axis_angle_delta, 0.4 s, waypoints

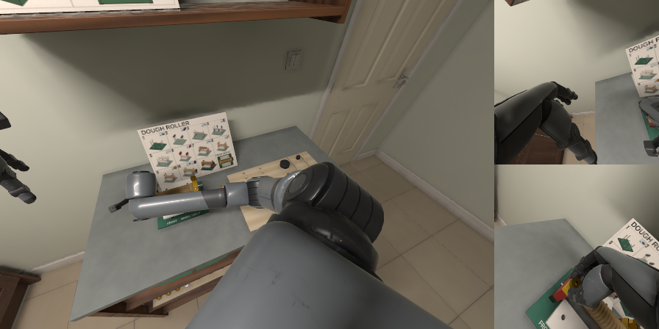R 612 -111 133, 0 2 -100, 97 -25 -1, 16, tips 16 31 123, 25 64 125, 6 63 125, -13 41 59. L 605 58 430, 0 0 -100, -100 0 0, 96, tips 17 13 122, 29 -106 123, 6 -107 125, -18 -107 121. Base. Head -53 47. Camera 100 -64 711, 41 -54 -73, -80 -61 0

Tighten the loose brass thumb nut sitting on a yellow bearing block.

right position: 0.1 0.0 0.1; rotation: -0.01 0.00 -1.00 52.7; gripper: 0.2; thumb: 0.2 1.7 -0.5; index: -0.1 -1.0 -0.3; middle: 0.0 -1.1 -0.4; ring: 0.0 0.1 -0.1
left position: -0.1 0.0 0.0; rotation: -0.10 -0.99 -0.05 0.1
base: 0.0 0.0 0.0
